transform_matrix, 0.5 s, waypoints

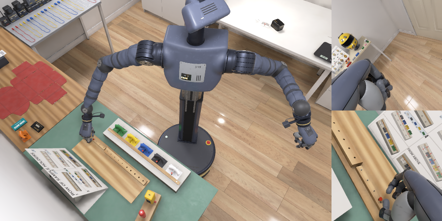R 294 -613 47, 1 0 -100, 100 -2 1, 4, tips 17 33 106, 18 61 108, 6 43 74, -10 40 66, -22 39 59. L 301 566 343, 1 0 -100, -75 -67 0, 0, tips 21 -44 80, 18 -47 124, 6 -44 74, -10 -40 66, -22 -38 60. Base. Camera 897 37 1444, -53 -12 -84, -17 98 -3
right matrix: 0.018 1.000 0.006 0.294 1.000 -0.018 -0.003 -0.613 -0.003 0.006 -1.000 0.047; gripper: 0.004; thumb: 0.017 0.033 0.106; index: 0.018 0.061 0.108; middle: 0.006 0.043 0.074; ring: -0.010 0.040 0.066; little: -0.022 0.039 0.059
left matrix: 0.665 -0.746 0.005 0.301 -0.746 -0.665 0.000 0.566 0.004 -0.004 -1.000 0.343; gripper: 0.000; thumb: 0.021 -0.044 0.080; index: 0.018 -0.047 0.124; middle: 0.006 -0.044 0.074; ring: -0.010 -0.040 0.066; little: -0.022 -0.038 0.060
base: 0.000 0.000 0.000

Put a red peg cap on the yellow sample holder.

right matrix: 0.019 1.000 0.006 0.294 1.000 -0.019 -0.001 -0.612 -0.001 0.006 -1.000 0.017; thumb: 0.018 0.033 0.106; index: 0.018 0.060 0.108; little: -0.021 0.039 0.059
left matrix: 0.665 -0.746 0.005 0.301 -0.746 -0.665 0.000 0.566 0.004 -0.003 -1.000 0.343; thumb: 0.022 -0.044 0.080; index: 0.017 -0.049 0.125; middle: 0.006 -0.043 0.074; ring: -0.010 -0.040 0.067; little: -0.023 -0.039 0.060
